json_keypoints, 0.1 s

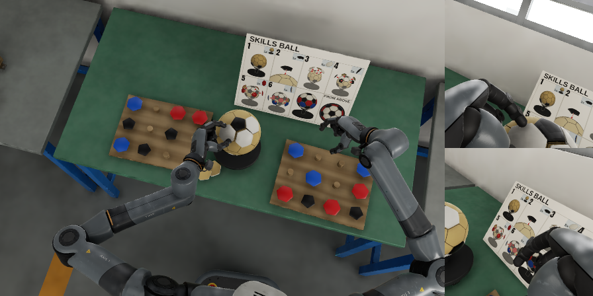R 615 -199 1051, -16 39 -91, 93 37 0, 40, tips 17 7 124, 27 85 125, 6 44 75, -13 40 67. L 596 127 1027, 49 -71 -51, -85 -51 -10, 20, tips 16 -21 123, 26 -71 125, 6 -44 67, -13 -41 60. Base. Camera 103 66 2334, 32 4 -95, 13 -99 0
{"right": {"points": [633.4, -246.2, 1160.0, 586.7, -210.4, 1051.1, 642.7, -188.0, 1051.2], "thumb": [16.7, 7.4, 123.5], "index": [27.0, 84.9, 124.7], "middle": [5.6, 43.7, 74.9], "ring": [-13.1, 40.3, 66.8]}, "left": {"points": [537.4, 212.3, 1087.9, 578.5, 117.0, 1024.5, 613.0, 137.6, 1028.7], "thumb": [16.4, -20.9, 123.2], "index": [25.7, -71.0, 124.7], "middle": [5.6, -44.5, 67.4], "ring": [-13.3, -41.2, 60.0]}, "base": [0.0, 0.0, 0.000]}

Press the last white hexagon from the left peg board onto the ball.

{"right": {"points": [633.2, -246.0, 1160.2, 586.5, -210.2, 1051.3, 642.6, -187.8, 1051.4], "thumb": [16.9, 7.1, 123.5], "index": [27.2, 85.0, 124.7], "middle": [5.6, 43.8, 74.7], "ring": [-13.3, 40.3, 66.9]}, "left": {"points": [538.5, 210.8, 1086.0, 586.3, 119.3, 1023.4, 607.7, 132.1, 1026.1], "thumb": [17.4, -28.3, 122.2], "index": [25.2, -63.5, 123.7], "middle": [5.6, -44.5, 65.3], "ring": [-13.3, -42.2, 58.5]}}
